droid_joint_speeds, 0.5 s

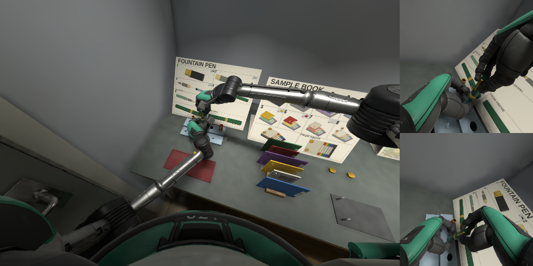R joints 82 33 -97 92 56 -40 34, 551 -5 135, 9 4 -99, 77 64 9, 9, tips 15 33 124, 24 57 125, 5 58 124, -10 44 55, -22 42 51. L joints 17 4 -47 84 -50 -63 146, 553 -1 61, 77 -40 -50, -46 -89 0, 9, tips 15 -33 124, 23 -56 126, 7 -58 125, -10 -43 56, -22 -42 51. Torso joints 324. Base. Head 1 50. Camera 99 1 572, 60 1 -80, 2 -100 0

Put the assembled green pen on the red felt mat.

[0.00, 0.00, 0.00, 0.00, 0.00, 0.00, 0.00, 0.73, 0.000, -0.020, -0.001, 0.000, 0.024, 0.000, 0.001, 0.022, 0.001, 0.000, -0.007, 0.007, 0.000, 0.000, 0.000, 0.00, 0.00, 0.00, 0.00, 0.00, 0.00, 0.00, 1.00, 0.000, 0.000, 0.000, 0.000, 0.000, 0.000, 0.000, 0.000, 0.000, 0.000, 0.000, 0.000, 0.000, 0.000, 0.000, 0.000, 0.000, 0.000, 0.000, 0.00, 0.00]
